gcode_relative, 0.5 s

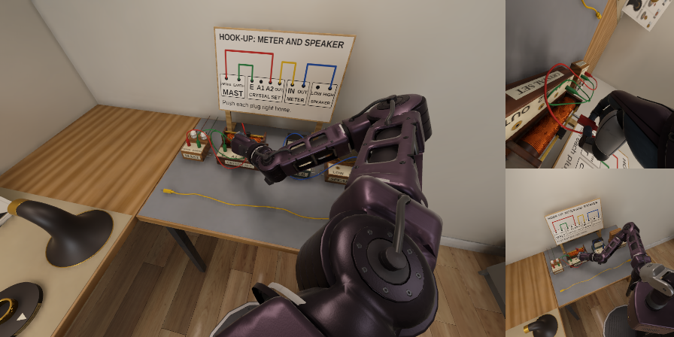R 473 -399 132, 59 -76 -27, 79 62 -1, 1, tips 15 29 89, 15 48 91, 5 38 53, -8 36 47, -18 35 42. Base. Head -46 49. Camera 105 -59 558, 46 -47 -75, -72 -70 0

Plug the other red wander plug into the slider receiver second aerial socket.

G91 G1 X16.6 Y-18.8 Z-13.7 A0.2 B-0.7 C-0.7 S0.0
M100 (thumb) -1.2 -5.1 3.6
M100 (index) -1.5 4.5 3.2
M100 (ring) 0.1 1.1 -0.8
